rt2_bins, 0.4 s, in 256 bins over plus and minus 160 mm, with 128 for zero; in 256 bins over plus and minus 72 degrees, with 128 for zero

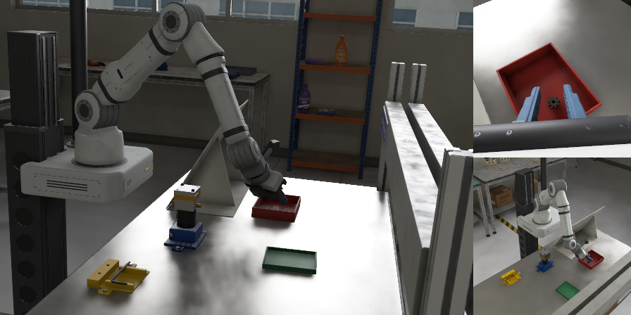R 611 -46 847, 36 61 -70, 87 -50 1, 34. Base. Camera 761 -1538 1349, -17 95 -25, 98 19 5

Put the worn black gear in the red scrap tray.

0 127 129 188 128 128 128 176 128 128 128
